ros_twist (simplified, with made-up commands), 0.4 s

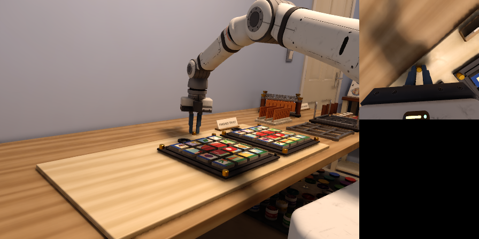R 778 -151 30, 1 0 -100, -50 -86 0, 15. Base. Camera -15 506 292, 79 -58 -21, -58 -81 6

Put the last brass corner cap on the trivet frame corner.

twist: {linear: {x: -0.036, y: -0.008, z: 0.060}, angular: {x: 0.00, y: 0.00, z: -0.17}}
gripper: {position: 0.008}
cmd_vel: {linear: {x: 0.000, y: 0.000}, angular: {z: 0.000}}
